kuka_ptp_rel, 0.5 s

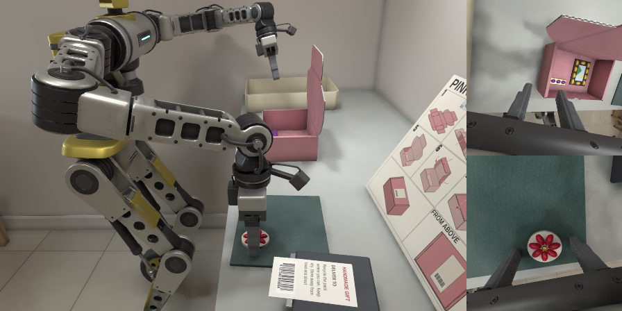R joints 75 76 -93 91 86 -73 17, 407 -449 799, 0 0 -100, -2 -100 0, 80. L joints 90 53 -84 104 94 -75 50, 480 171 958, 19 -31 -93, -4 -95 31, 40. Torso joints 367. Base. Camera 424 -977 1230, -8 89 -44, 100 6 -6

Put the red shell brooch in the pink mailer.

R: PTP_REL {A1 0.02, A2 -0.01, A3 0.00, A4 -0.05, A5 0.06, A6 -0.09, A7 -0.06}
R: GRIP(49.6)
